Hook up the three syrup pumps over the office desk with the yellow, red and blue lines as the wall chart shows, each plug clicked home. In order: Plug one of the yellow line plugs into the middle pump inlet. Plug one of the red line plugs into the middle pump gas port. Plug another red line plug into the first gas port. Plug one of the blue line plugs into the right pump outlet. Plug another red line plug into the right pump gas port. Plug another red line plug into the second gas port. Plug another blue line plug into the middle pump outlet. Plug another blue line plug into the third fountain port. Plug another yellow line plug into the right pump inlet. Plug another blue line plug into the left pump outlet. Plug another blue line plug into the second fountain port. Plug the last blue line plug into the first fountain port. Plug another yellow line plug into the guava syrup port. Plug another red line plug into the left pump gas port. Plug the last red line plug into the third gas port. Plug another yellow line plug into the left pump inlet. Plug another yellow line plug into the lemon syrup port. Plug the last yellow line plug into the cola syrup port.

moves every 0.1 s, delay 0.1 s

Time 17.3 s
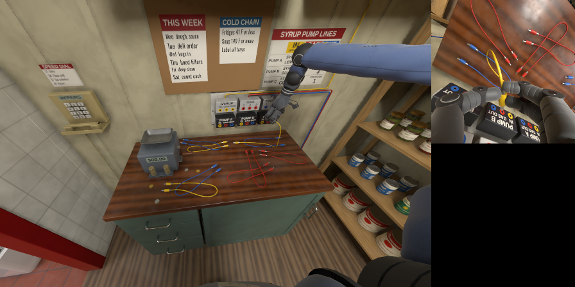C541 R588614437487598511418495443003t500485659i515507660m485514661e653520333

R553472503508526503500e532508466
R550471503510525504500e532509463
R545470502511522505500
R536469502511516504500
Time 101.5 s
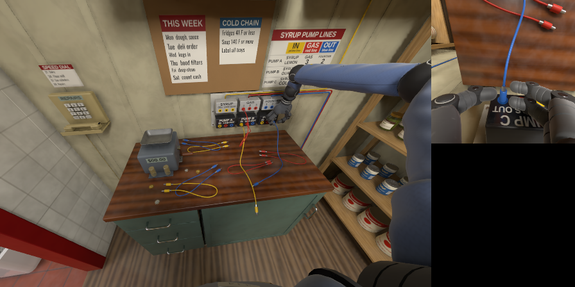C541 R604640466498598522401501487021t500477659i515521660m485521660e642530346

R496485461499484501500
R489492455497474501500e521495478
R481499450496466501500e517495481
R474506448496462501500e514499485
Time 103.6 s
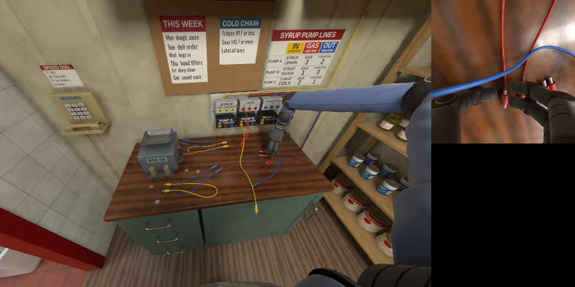C541 R588670429484599496481493402021t500478659i515521660m485521660e647539343

R496500496500497500500
R495500497
R495501498500499500500
R495501499500499500500
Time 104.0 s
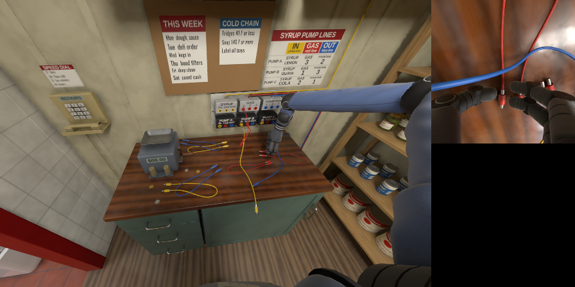C541 R587671428485599495485493401021t500478659i515521660m485521660e647539344

R495501499500498500500
R494501499
R494501499
R495501499
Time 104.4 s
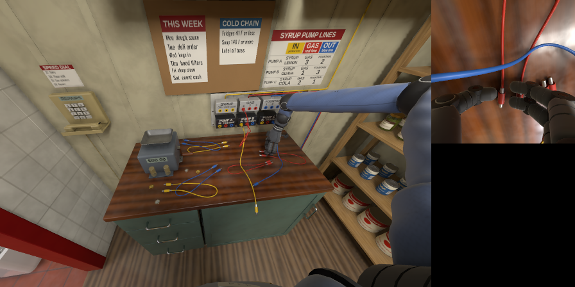C541 R585672428485599495487493401021t500478659i515521660m485521660e645540345

R496502499
R496502500
R497501502
R498501502
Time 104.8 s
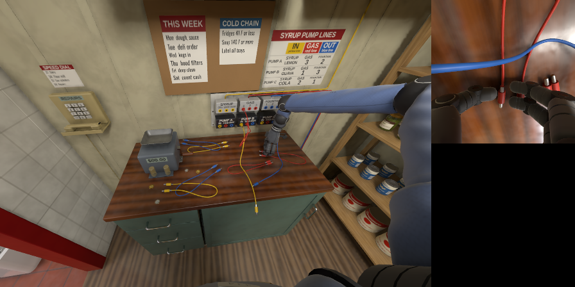C541 R583674429485599495487493401021t500478659i515521660m485521660e644541346

R499501503
R500500504
R500500504
R500500504500501499500
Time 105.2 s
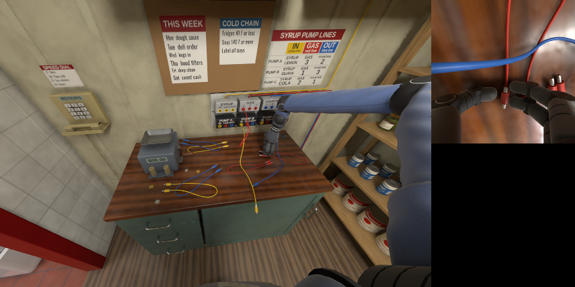C541 R583675430485599495487493401021t500478659i515521660m485521660e643542347

R499499503500504499500
R499499502501505500500
R500500499
R499501498
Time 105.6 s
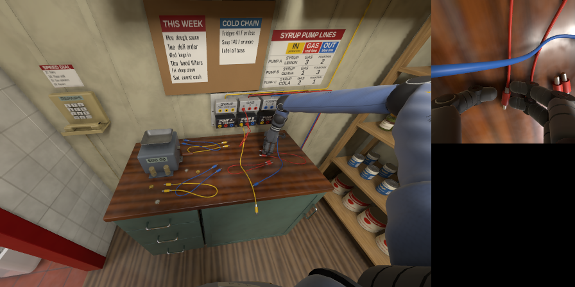C541 R583676432485599496482493402021t500478659i515521660m485521660e643542347

R498502498
R499498499
R499498499
hold
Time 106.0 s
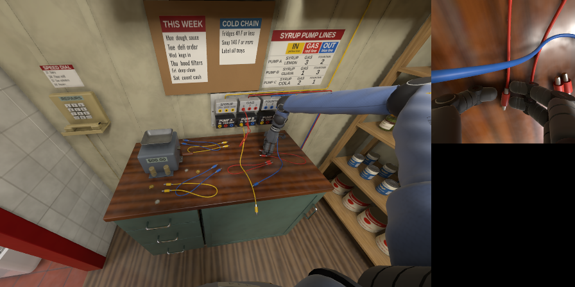C541 R583676432485599496482493402021t500478659i515521660m485521660e643543348

hold
hold
hold
Rt500501500i500499500m500499500
Rt500505500i500495500m500495500
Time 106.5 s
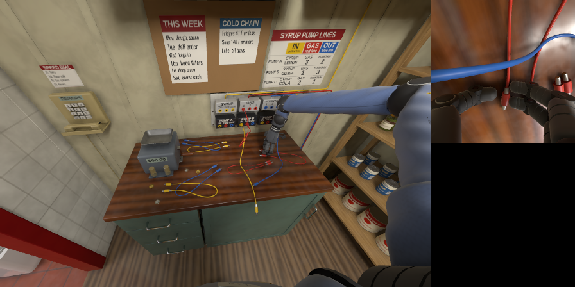C541 R583676432485599496482493402021t500478659i515521660m485521660e643543348

hold
Rt500504500i500495500m500495500
Rt500503500i500495500m500495500
Rt500503500i500495500m500495500
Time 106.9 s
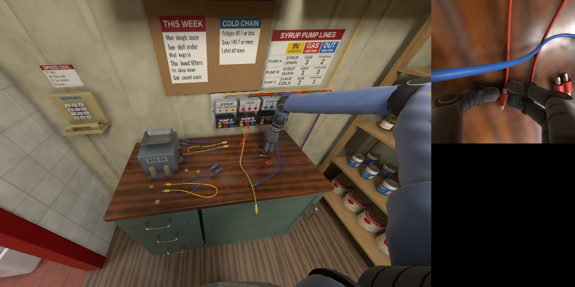C541 R583676432485599496482493402011t500483659i515515660m485516660e643543348

Rt500503499i500495500m500500501
Rt500500499i500499500m500499500
Rt500508495i500494497m500493497
Rt500514492i500489494m500488494
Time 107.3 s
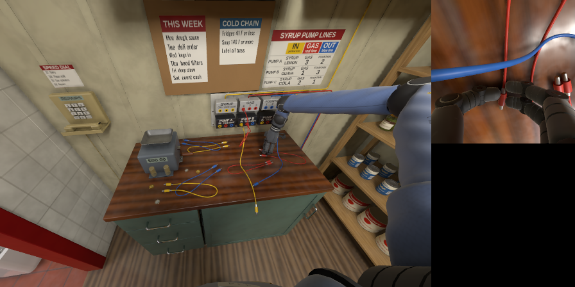C541 R583676432485599496482493402008t500483659i515513660m485515660e643543348

Rt500511494i500491495m500490495
R496491498
R493480497t500511494i500491496m500490495
R491471497501503500500i500491495
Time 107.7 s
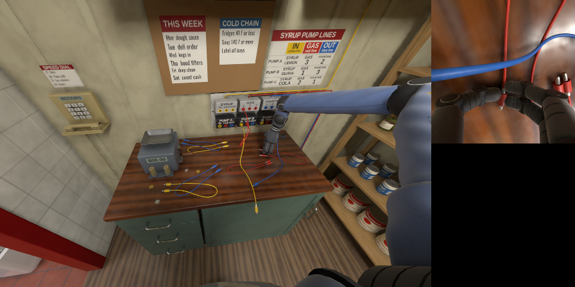C541 R582674432485599496482493402005t500485658i515512660m485514660e643541347

R491468497502508499500t500512493i500490495m500489495
R491461497504517498500
R491453498506526498500t500513492m500488494e513486486
R497446500507533496500t500514492i500489494e511481486
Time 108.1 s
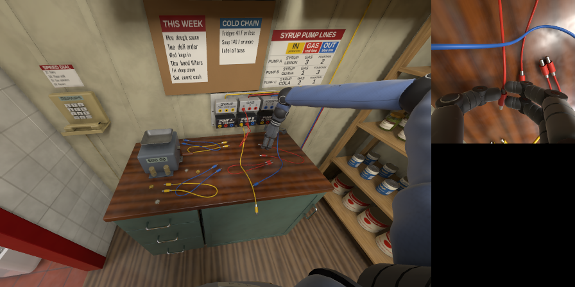C541 R579659431487599503464498407005t500485658i515511660m485513660e649535341

R506442504507536495500e506480490
R520450512507537493500t500515491i500488494m500487493e500483496
R534463520506538492500e494488503
R532487529505537492500t500516490i500487493m500486492e480496518
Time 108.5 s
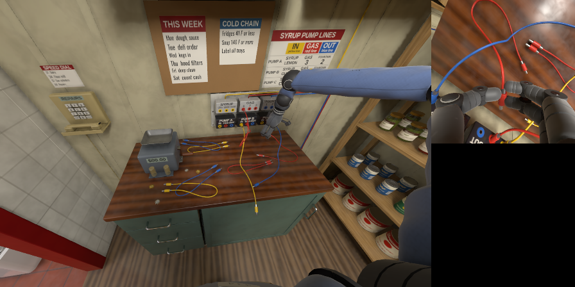C541 R583639435499598517426511434004t500485659i515511660m485513660e651529338

R521510537503534491500e463503534
R508520536502527492500e456507539
R501518529502520494500t500517489i500486492m500484492
R500511522501511496500
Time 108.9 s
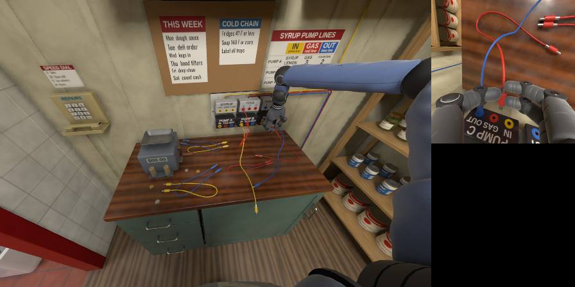C541 R593640449518597518405522477004t500485659i515511660m485513660e638528348

R500506519
R499503513
R499501505501500499500t500518488m500484491
R499499500t500515491i500488494m500487493
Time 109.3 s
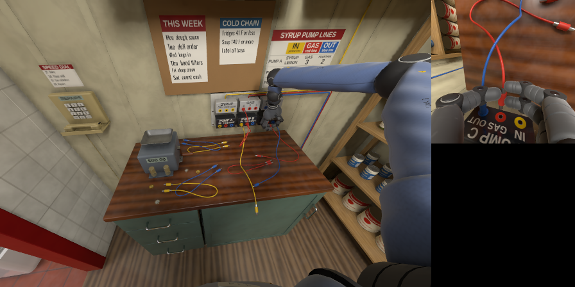C541 R594644457523596516404525487004t500485659i515511660m485513661e630530355

Rt500514491i500489494
hold
hold
hold
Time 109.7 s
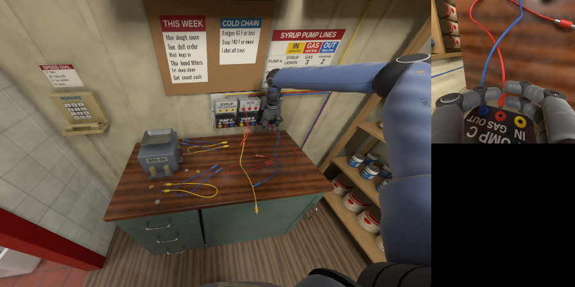C541 R594644458523596517404526487004t500485659i515511660m485513661e630531355

R499498499
R499498501500499500500
R498498503
R498498503500499500500
R499498503499498499500
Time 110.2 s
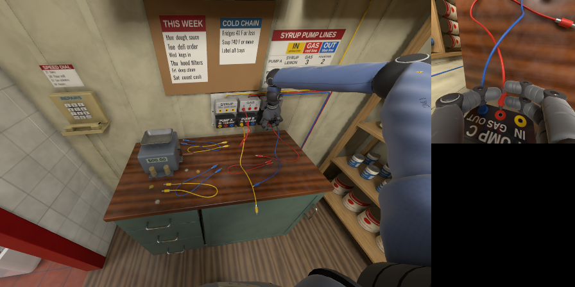C541 R594644459523596517404526486004t500485659i515511660m485513661e629531356

R499498503
R498497503500499500500
R499497503500498500500
R499498503
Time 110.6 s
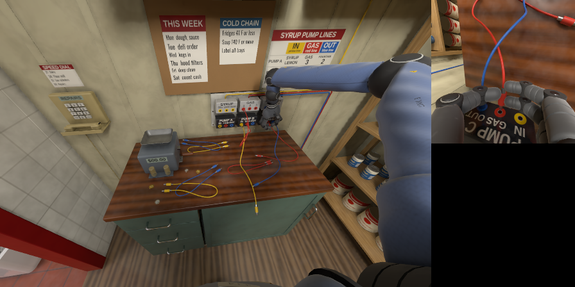C541 R594644461523596517405526483004t500485659i515511660m485513661e627531357

R499498503
R498498503
R498498503
R498498503
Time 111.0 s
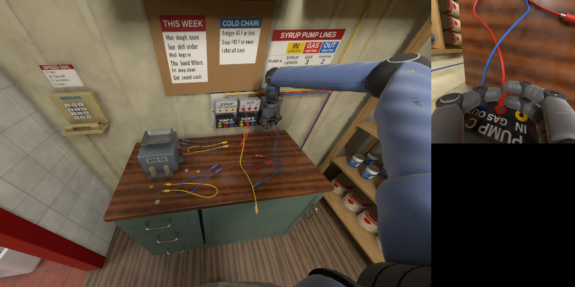C541 R593644463523596517405526483004t500485659i515511660m485513661e626531358

R498498504
R498498504500500500500t500515491
R498498505t500517490i500487493m500485492
R498498505t500518488i500485491m500484491
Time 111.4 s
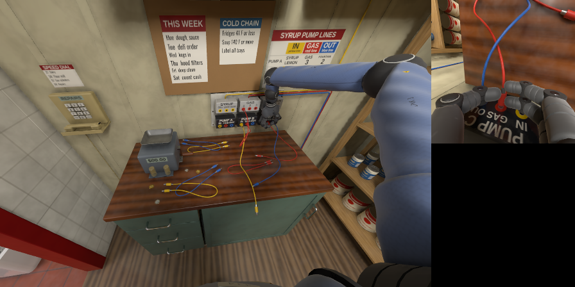C541 R593644465523596516405526482004t500485659i515511660m485513661e624531360

R498497505t500519487m500483490
R498497506
R497498507
R497498507
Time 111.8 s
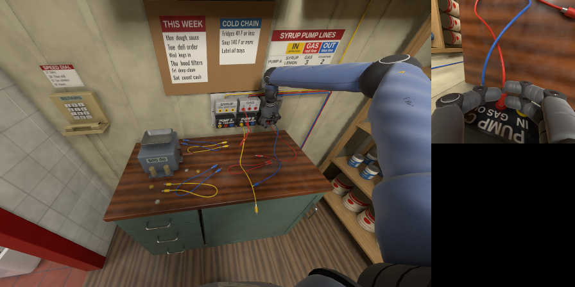C541 R593644466523596516405526482004t500485659i515511660m485513661e623532360

R498497504
R498497502
hold
hold
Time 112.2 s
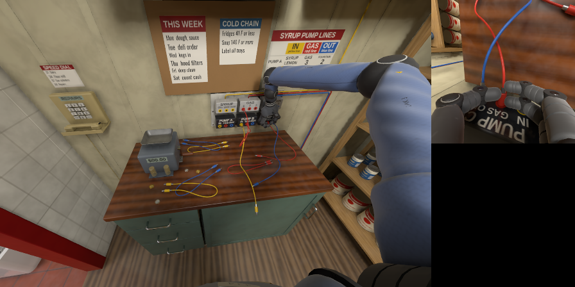C541 R593644467523596516405526482004t500485659i515511660m485513660e622532361

R499498499
hold
hold
hold
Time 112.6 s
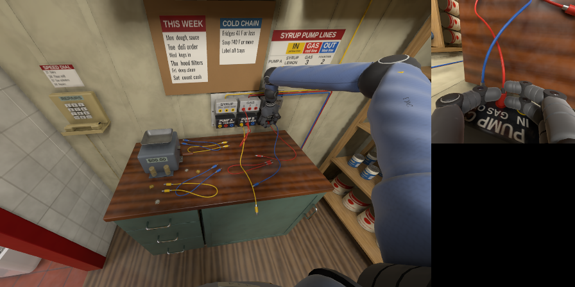C541 R593644467523596516405526482004t500485659i515510660m485513660e623532360

R499498498
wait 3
Ri500485491
Rt500515490i500489493m500487493
Rt500504496i500500497m500497497
Rt500494499i500509499m500506499
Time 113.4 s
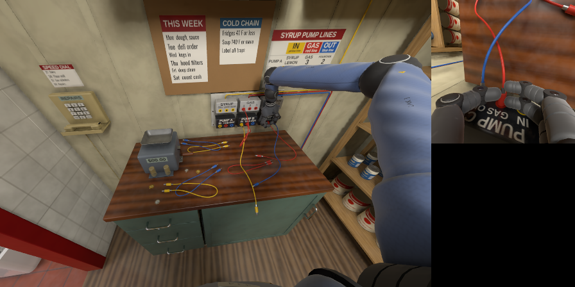C541 R593644466523596517405526482004t500485659i515511660m485513661e623532360

Rt500492500i500510500m500508500
Rt500492501i500510501m500508500
Rt500496501i500505501
Rt500499500i500501500m500501500
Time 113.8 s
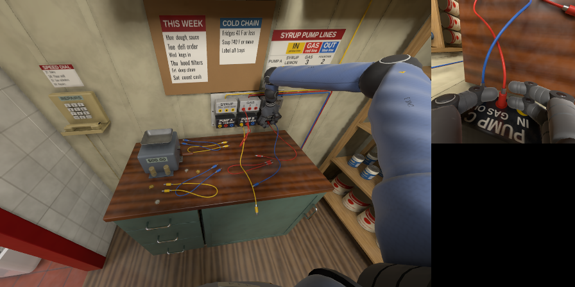C541 R593644466523596516405526482021t500477659i515521660m485521660e623532360

R499497499
R497489496
R495479492e499488498
R496471484500498500500e504475492
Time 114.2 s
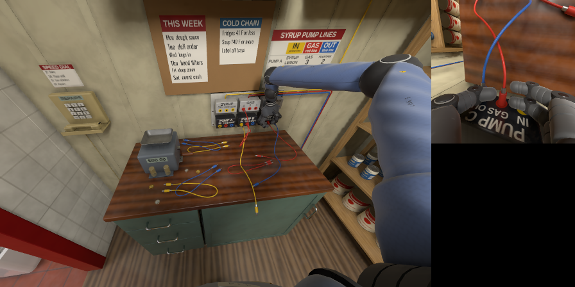C541 R593643466523596517405526482021t500477659i515521660m485521660e623531359

R498466477499495501500e514475485
R500466468499487503500e531483475
R500471460498479506500e543489466
R496483450496473507500
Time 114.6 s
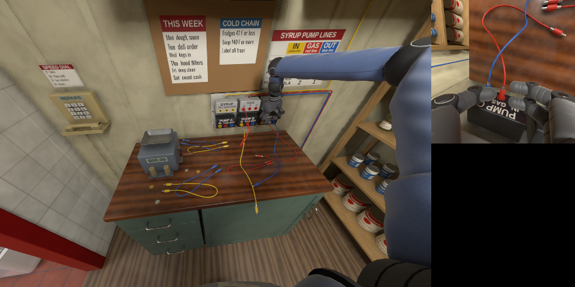C541 R592628455518596519408523469021t500477659i515521660m485521660e638519347

R489498443495469507500
R484514443495468507500
R481524447494469507500
R482537457493469507500
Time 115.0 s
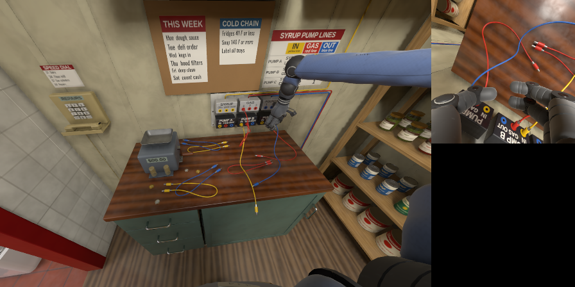C541 R587630432500598518429512431021t500477659i515521660m485521660e654523333

R484548468492468506500
R488556478492468505500
R489557488492469504500
R492549494494476503500
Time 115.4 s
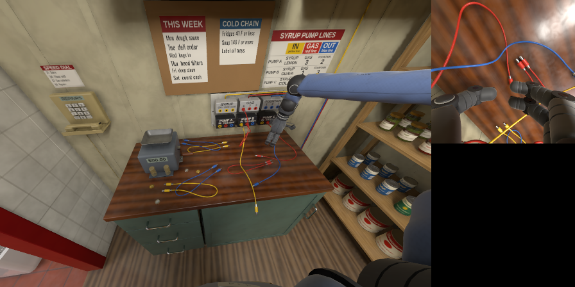C541 R581648420489599505462501407021t500477659i515521660m485521660e655531334

R494539497496484502500e486515517
R496529498498492501500e490511512
R496522499e494512508
R498515498e495510506
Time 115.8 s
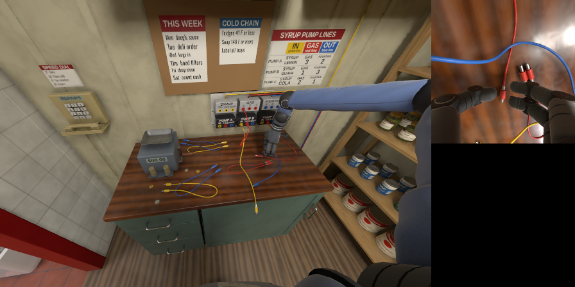C541 R578667418485599494488493401021t500477659i515521660m485521660e649538341

hold
hold
hold
hold
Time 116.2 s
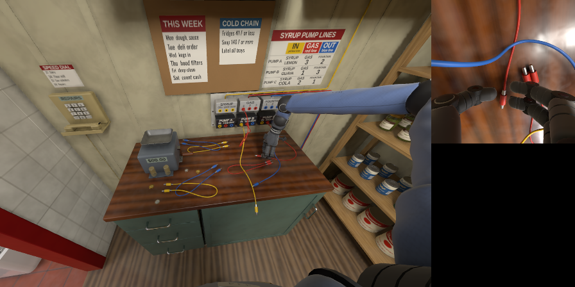C541 R578670419485599495488493401021t500477659i515521660m485521660e649539342

hold
R498499498
R497500498
R496501498
R495502497500501500500
R494502497500502500500
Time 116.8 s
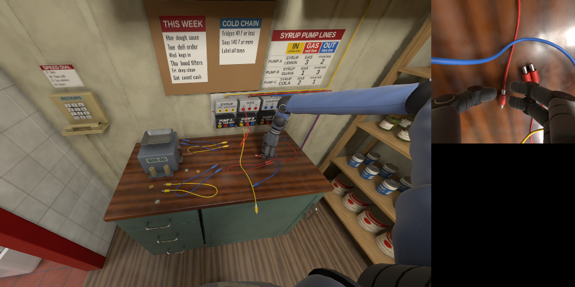C541 R577671418485599495488493401021t500477659i515521660m485521660e649539342

R494502497
R495501498500501500500
R495502498
R495502499
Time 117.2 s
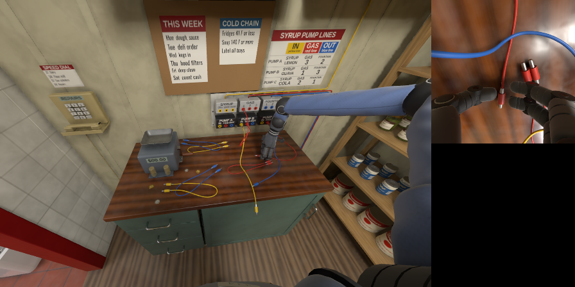C541 R575673418485599495486493401021t500477659i515521660m485521660e648541343

R495502499
R496502500
R496503500
R497502501
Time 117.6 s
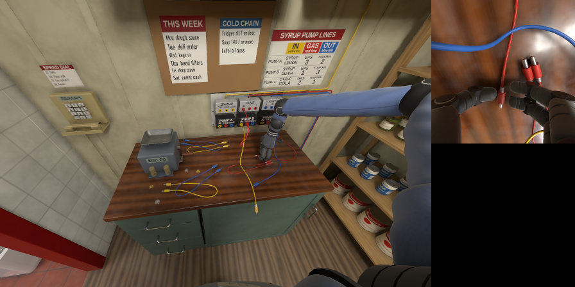C541 R574674418485599495486493401021t500477659i515521660m485521660e647541344

R498501503501502500500
R499500503501503500500
R500500500500502500500
R499500498
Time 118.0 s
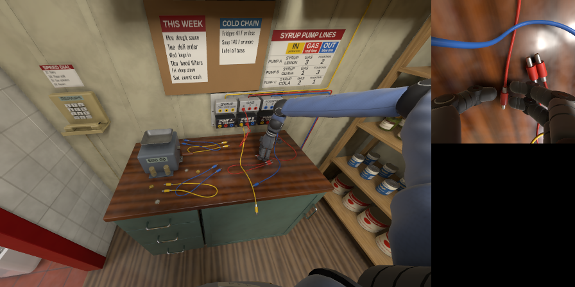C541 R573676419485599496483493402021t500477659i515521660m485521660e646542345

R499501498
R499502498
R499498499i500500501
Rt500500501
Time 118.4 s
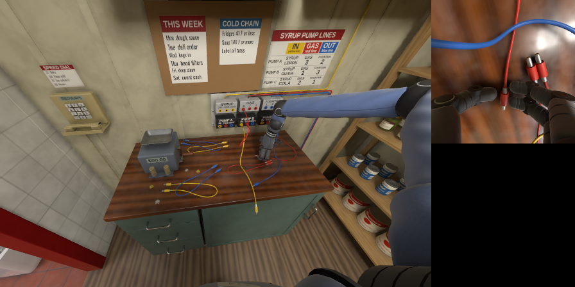C541 R573676419485599496483493402021t500477658i515521659m485521660e646543345

hold
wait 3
Rt500504500i500496500m500496500
Rt500505500i500495500m500495500
Rt500505500m500495500
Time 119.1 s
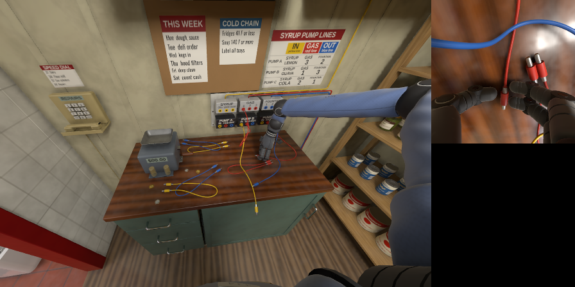C541 R573676419485599496483493402017t500479659i515519660m485519660e646543345

Rt500504500i500495500m500495500
Rt500503500i500495500m500495500
Rt500503500m500499500
Rt500499499i500500501
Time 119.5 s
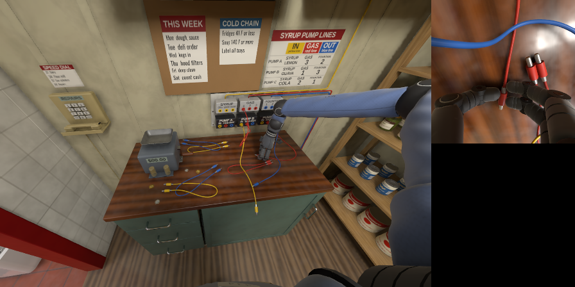C541 R573676419485599496483493402008t500483659i515514660m485514660e646542345

Rt500507496i500495498m500494497
Rt500514491i500489494m500487493
Rt500518488i500485491m500484491
R498497498t500517489i500486492
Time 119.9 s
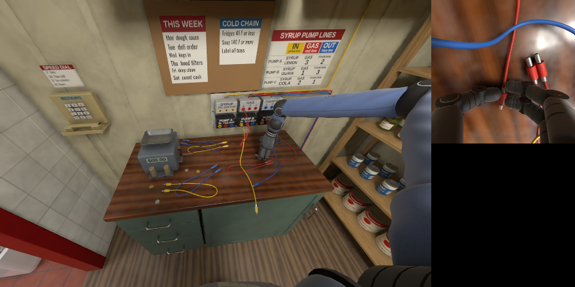C541 R573676419485599496483493402005t500485658i515512659m485514660e646543345

R493490492t500518489i500486492m500484492
R487480486500501500500
R483470480499506500500
R481463476498511500500t500518488i500486492m500483491
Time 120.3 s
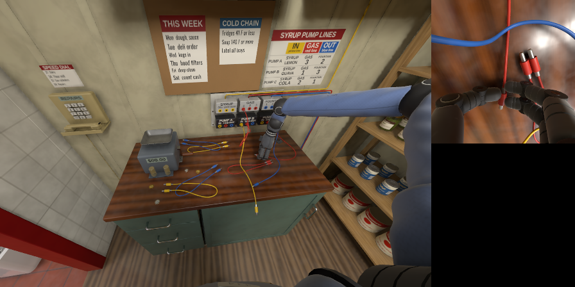C541 R570672416485599496482493402005t500485658i515511659m485513660e647541343

R479454474497517501500e509486489
R478447472496521502500e510483487
R478442474496523502500e511484486
R481440479496523502500e508484488
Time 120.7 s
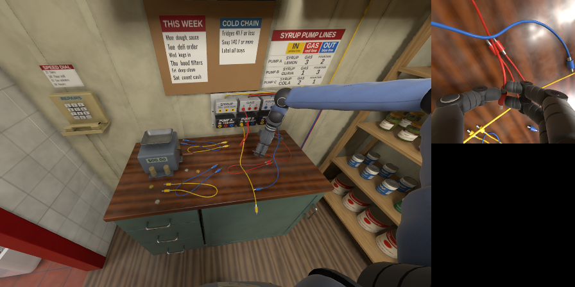C541 R562653406483598497460490409004t500485659i515511659m485513660e652535338

R487439495496523502500e503482492
R492439512496523503500e498483497
R498445530496523503500e494484502
R504452542496523503500e489485507
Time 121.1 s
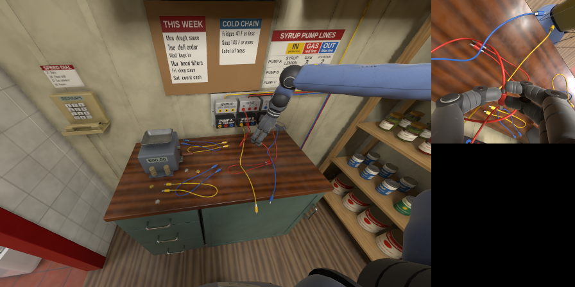C541 R556625406478598500428484432004t500485659i515511659m485513660e654525334

R506459550497523503500e484478509
R506465554498523503500e481477511
R503476556499523503500e479488516
R499488557499523503500e477499521
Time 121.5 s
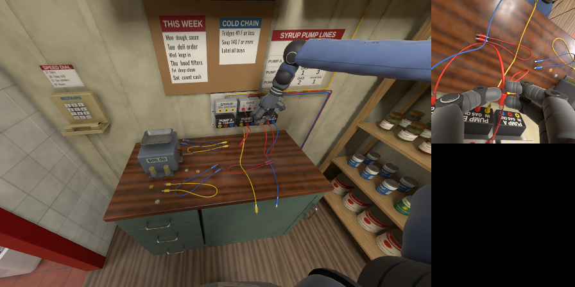C541 R559610425475597503412478457004t500485659i515511659m485513660e648517337

R493505549500520503500
R490517538501515502500
R491516528501509501500
R493508521502503500500
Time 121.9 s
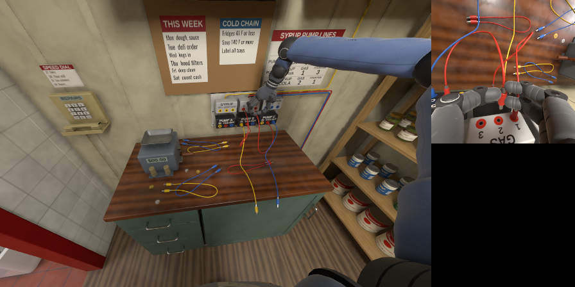C541 R557611446472596508405474485004t500485659i515511659m485513660e639519346

R496503510
hold
hold
hold
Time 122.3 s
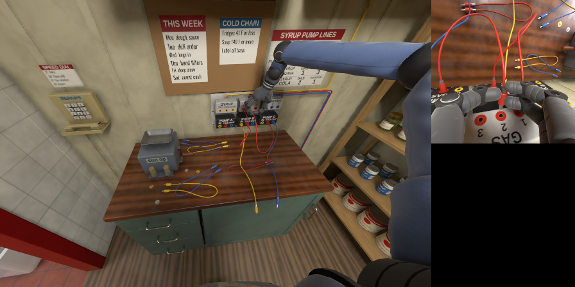C541 R555614453472596510404474487004t500485659i515511659m485513660e635521349

hold
hold
R498499499
R498499499
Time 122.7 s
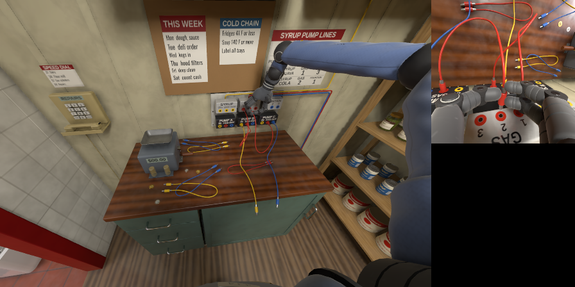C541 R555614453472596511404474487004t500485659i515511659m485513660e635521349

hold
hold
hold
hold
